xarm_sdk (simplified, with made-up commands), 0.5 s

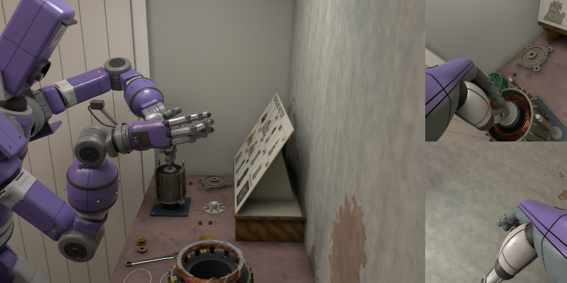R 545 -237 489, 83 53 18, 52 -85 10, 96, tips 15 -12 123, 21 106 124, 4 106 125, -13 107 122. L 478 226 183, -3 1 -100, -22 -98 0, 3, tips 16 -38 122, 23 -56 124, 6 -56 122, -10 -41 64. Base. Camera 525 -1099 747, 7 93 -35, 100 -8 0
right.set_servo_cartesian([544.9, -237.2, 489.4, 28.9, -78.5, -177.0])
right.set_gripper_position(850)
right.move_thumb(15.0, -12.1, 123.1)
right.move_index(21.1, 105.7, 124.2)
right.move_middle(4.0, 106.3, 125.3)
right.move_ring(-12.5, 106.7, 121.6)
left.set_servo_cartesian([477.6, 226.4, 183.1, 180.0, 1.8, -12.8])
left.set_gripper_position(26)
left.move_thumb(15.7, -38.3, 122.1)
left.move_index(23.3, -56.3, 124.2)
left.move_middle(6.0, -56.2, 122.1)
left.move_ring(-10.2, -40.6, 64.3)
base.move(0.0, 0.0, 0.0)

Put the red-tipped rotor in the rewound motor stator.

right.set_servo_cartesian([544.8, -237.4, 489.1, 29.3, -78.3, -177.5])
right.move_thumb(14.9, -12.0, 123.1)
left.set_servo_cartesian([477.9, 228.1, 179.5, 180.0, 1.8, -12.7])
left.set_gripper_position(0)
left.move_thumb(15.5, -41.7, 121.9)
left.move_index(22.2, -54.5, 123.3)
left.move_middle(5.9, -57.4, 122.7)
left.move_ring(-10.1, -40.3, 61.3)
